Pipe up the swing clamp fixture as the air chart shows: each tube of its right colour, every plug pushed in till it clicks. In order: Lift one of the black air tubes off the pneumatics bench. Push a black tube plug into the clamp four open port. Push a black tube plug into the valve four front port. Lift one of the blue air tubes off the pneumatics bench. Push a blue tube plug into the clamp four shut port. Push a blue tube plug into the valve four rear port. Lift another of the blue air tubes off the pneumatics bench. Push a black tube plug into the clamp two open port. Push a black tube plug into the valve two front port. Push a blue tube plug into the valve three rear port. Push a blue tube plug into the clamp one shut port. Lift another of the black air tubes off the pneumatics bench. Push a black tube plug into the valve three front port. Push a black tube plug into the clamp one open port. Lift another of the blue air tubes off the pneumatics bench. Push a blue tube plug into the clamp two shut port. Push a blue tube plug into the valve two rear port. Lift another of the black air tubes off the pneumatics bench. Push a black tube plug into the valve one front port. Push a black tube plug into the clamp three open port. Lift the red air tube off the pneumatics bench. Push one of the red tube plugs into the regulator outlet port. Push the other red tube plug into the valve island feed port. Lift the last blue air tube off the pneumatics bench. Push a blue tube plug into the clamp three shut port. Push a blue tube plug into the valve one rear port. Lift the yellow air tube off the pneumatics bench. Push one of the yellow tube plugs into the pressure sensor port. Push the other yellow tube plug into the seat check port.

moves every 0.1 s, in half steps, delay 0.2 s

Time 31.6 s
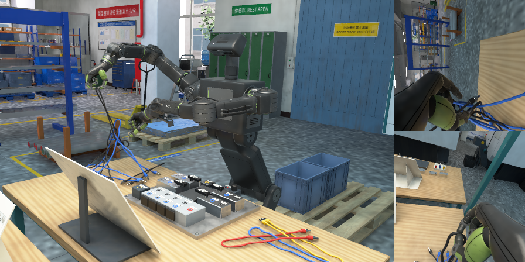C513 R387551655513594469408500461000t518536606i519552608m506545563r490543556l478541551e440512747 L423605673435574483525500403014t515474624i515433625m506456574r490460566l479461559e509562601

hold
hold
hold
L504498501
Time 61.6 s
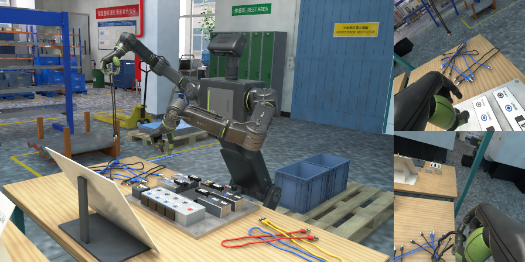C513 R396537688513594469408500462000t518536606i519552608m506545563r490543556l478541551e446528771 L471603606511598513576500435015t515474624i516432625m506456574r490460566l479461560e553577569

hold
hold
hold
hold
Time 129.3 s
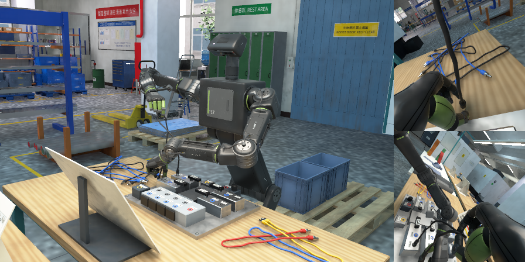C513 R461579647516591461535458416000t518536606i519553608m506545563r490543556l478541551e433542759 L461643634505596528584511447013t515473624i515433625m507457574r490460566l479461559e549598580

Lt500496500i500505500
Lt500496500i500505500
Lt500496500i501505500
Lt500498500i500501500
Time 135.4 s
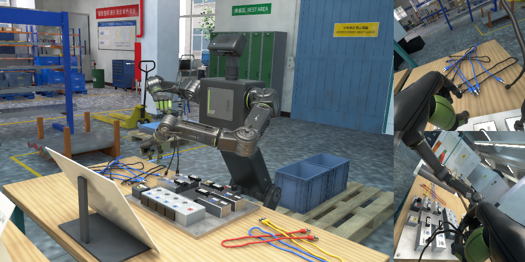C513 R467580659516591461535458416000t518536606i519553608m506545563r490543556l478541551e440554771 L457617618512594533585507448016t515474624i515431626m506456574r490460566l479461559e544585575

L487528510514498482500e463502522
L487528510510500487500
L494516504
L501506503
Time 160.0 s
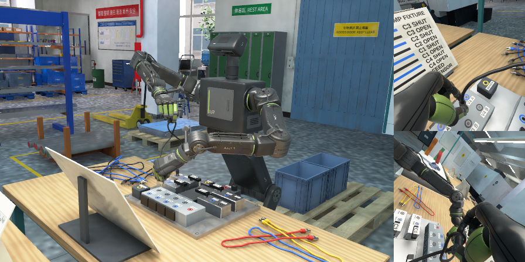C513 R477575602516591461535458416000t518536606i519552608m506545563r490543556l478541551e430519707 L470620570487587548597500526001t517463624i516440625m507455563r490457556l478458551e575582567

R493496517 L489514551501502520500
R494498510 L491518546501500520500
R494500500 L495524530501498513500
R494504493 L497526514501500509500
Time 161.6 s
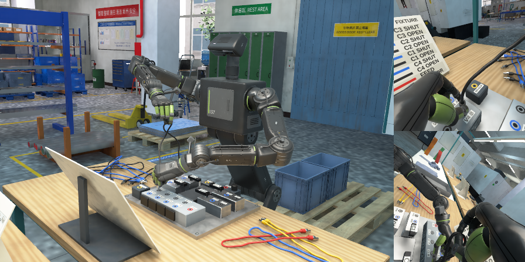C513 R474575603516591461535458416000t518536606i519552608m506545563r490543556l478541551e428524709 L467627581473583549596516525001t516464624i516441625m507455563r490457556l478458551e579590570

R516490519 L511460476
R511502489 L516480459
R506510474 L514494454
R505510476 L510498463
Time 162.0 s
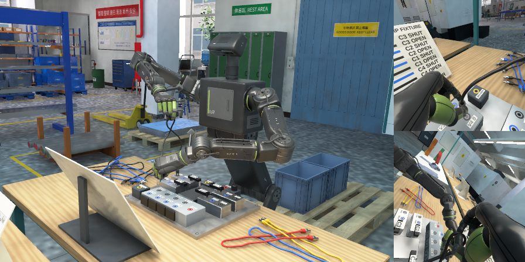C513 R476573607516591461535458416000t518536606i519552608m506545563r490543556l478541551e429520711 L468620577473583548595516525001t516464624i516441625m507455563r490457556l478458551e580587569

R502506488 L507498483
hold
hold
L500496504
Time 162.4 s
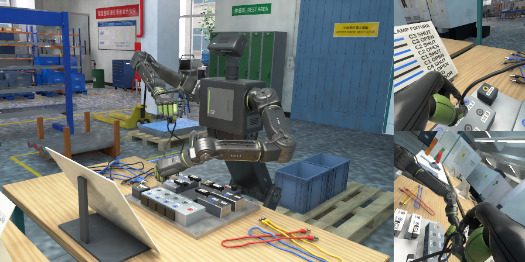C513 R477575602516591462535458416000t518536606i519552608m506545563r490543556l478541551e430519707 L470620570473583549596516525001t516464624i516441625m507455563r490457556l478458551e580587569

hold
L500498500
hold
R503498503
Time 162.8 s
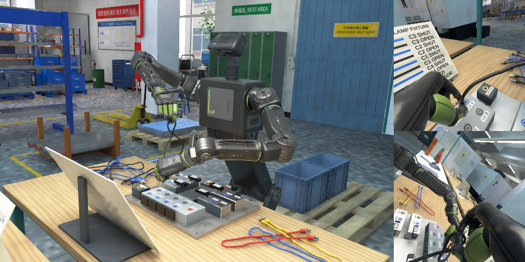C513 R477575603516591461535458416000t518536606i519552608m506545563r490543556l478541551e430519707 L470620571473583549596516525001t516464624i516441625m507455563r490457556l478458551e580587569

hold
hold
hold
hold
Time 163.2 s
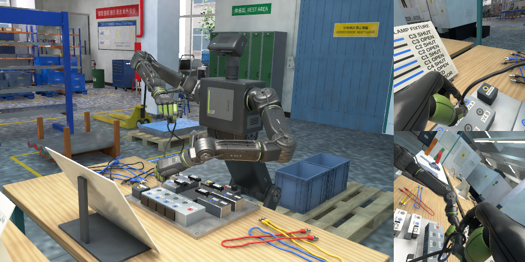C513 R477575603516591461535458416000t518536606i519552608m506545563r490543556l478541551e430519707 L470620571473583549596516525001t516464624i516441625m507455563r490457556l478458551e580587569

hold
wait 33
Lt502475490i504523490
hold
hold
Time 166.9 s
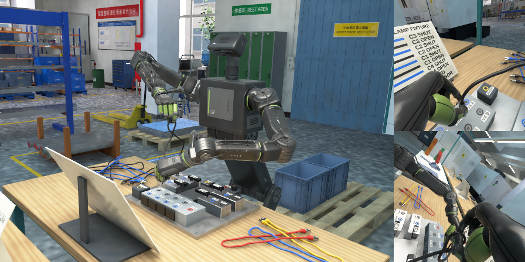C513 R477575603516591461535458416000t518536606i519552608m506545563r490543556l478541551e430519707 L470620571473583549596516525001t515464624i516441625m507455563r490457556l478458551e580587569

hold
Lt507478491i500524489
Lt510478491
hold
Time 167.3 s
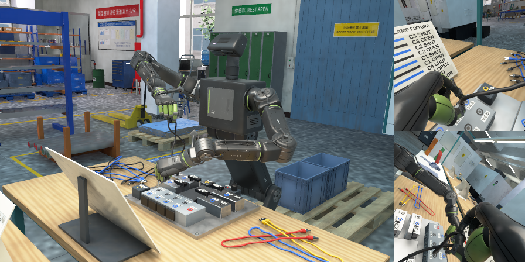C513 R477575603516591461535458416000t518536606i519552608m506545563r490543556l478541551e430519707 L470620571473583549596516525000t510462623i520441625m507455563r490457556l478458551e580587569

hold
Li504523490
hold
hold
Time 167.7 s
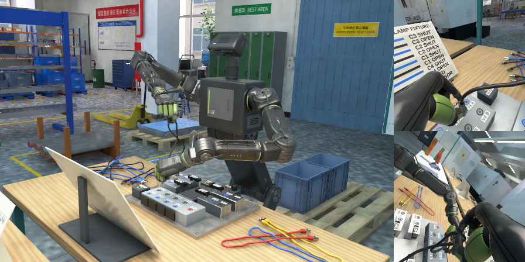C513 R477575603516591461535458416000t518536606i519552608m506545563r490543556l478541551e430519707 L470620571473583549596516525001t516464624i517441625m507455563r490457556l478458551e580587569

hold
Lt505476490i499524489
hold
hold
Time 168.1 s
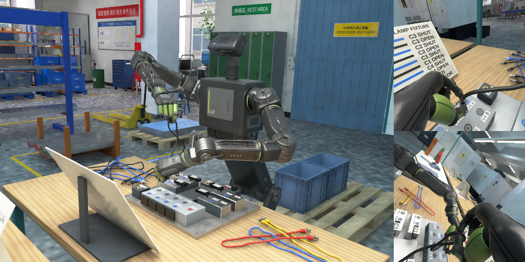C513 R477575603516591461535458416000t518536606i519552608m506545563r490543556l478541551e430519707 L470620571473583549596516525000t515463624i520441625m507455563r490457556l478458551e580587569

hold
hold
Lt506476490i503523490
hold
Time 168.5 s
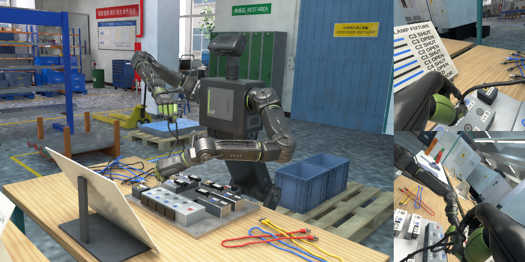C513 R477575603516591461535458416000t518536606i519552608m506545563r490543556l478541551e430519707 L470620571473583549596516525001t516464624i517440625m507455563r490457556l478458551e580587569

hold
hold
hold
hold
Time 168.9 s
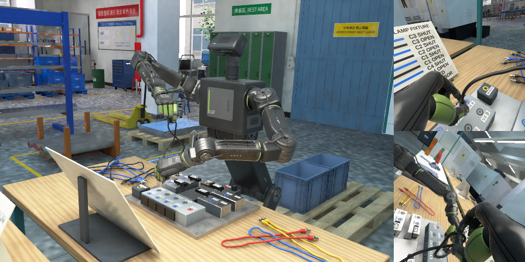C513 R477575603516591461535458416000t518536606i519552608m506545563r490543556l478541551e430519707 L470620571473583549596516525001t519464624i516441625m507455563r490457556l478458551e580587569

Lt500476490
hold
hold
hold
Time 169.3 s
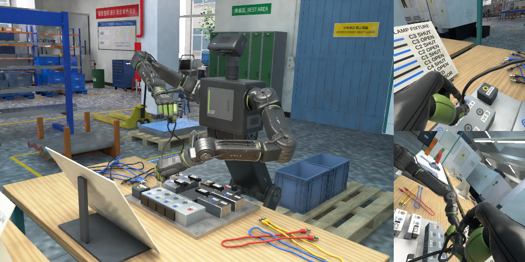C513 R477575603516591461535458416000t518536606i519552608m506545563r490543556l478541551e430519707 L470620571473583549596516525001t519464624i516441625m507455563r490457556l478458551e580587569

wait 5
Lt499476490
hold
hold
hold
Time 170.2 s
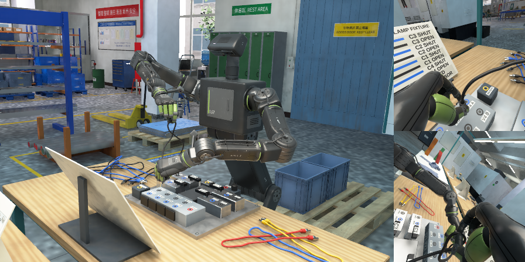C513 R477575603516591461535458416000t518536606i519552608m506545563r490543556l478541551e430519707 L470620571473583549596516525001t518464624i516440625m507455563r490457556l478458551e580587569

hold
hold
hold
hold
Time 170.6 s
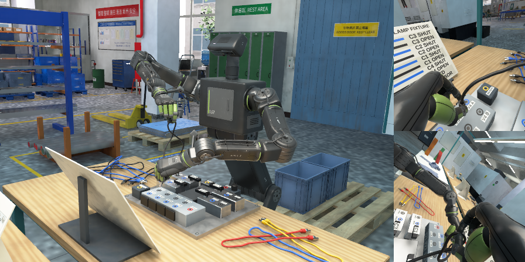C513 R477575603516591461535458416000t518536606i519552608m506545563r490543556l478541551e430519707 L470620571473583549596516525001t516463624i516440625m507455563r490457556l478458551e580587569

hold
hold
hold
hold
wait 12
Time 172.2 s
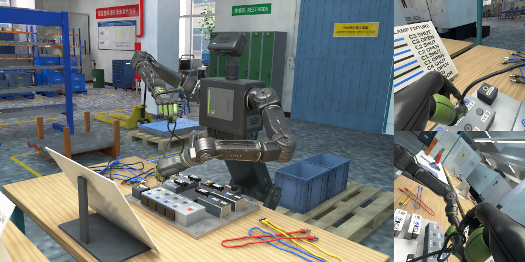C513 R477575603516591461535458416000t518536606i519552608m506545563r490543556l478541551e430519707 L470620571473583549596516525001t515463624i516440625m507455563r490457556l478458551e580587569

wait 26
R500498504 L500498506
R499494514 L495502524503498497500
R497492525 L490506543505498493500
R495492519 L487512551505500493500e484498498
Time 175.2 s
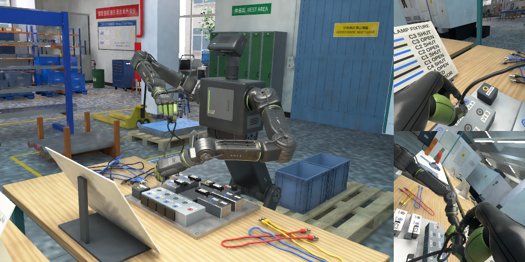C513 R477575603516591461535458416000t518536606i519552608m506545563r490543556l478541551e430519708 L470620571473583549596516525001t515463624i516440625m507455563r490457556l478458551e580587569

R490498509 L486518548507502494500t503477490i504524489
R491502496 L492524531
R495502490 L497526514
R500502494 L500514504501500498500
